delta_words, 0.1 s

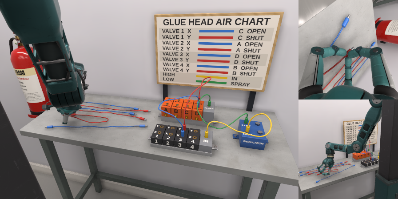R -407 492 774, -46 81 36, -9 -44 89, 8, tips 0 -14 136, 7 4 133, -13 7 136. Base. Camera 534, -3 48 87, 100 5 0

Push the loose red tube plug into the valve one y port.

R right 27 up 33 near 7 tipaway 14 ccw 8 tipright 9 close 8t500503498i500500500m505497497 B500500500
